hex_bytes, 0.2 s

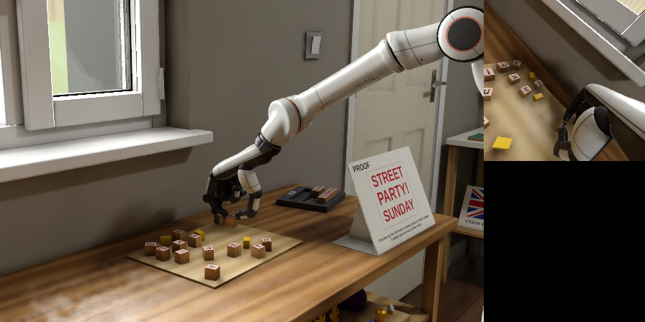R -19 434 1325, 0 100 -1, -92 1 40, 6, tips 25 46 154, 25 85 156, 9 62 96, -14 58 86, -30 57 78. Base. Camera 1218, 0 21 98, 100 -1 0

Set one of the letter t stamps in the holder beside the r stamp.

800805740800800800FFF8008008008008008008018007DF7FB8067E17FA8037E6800800800
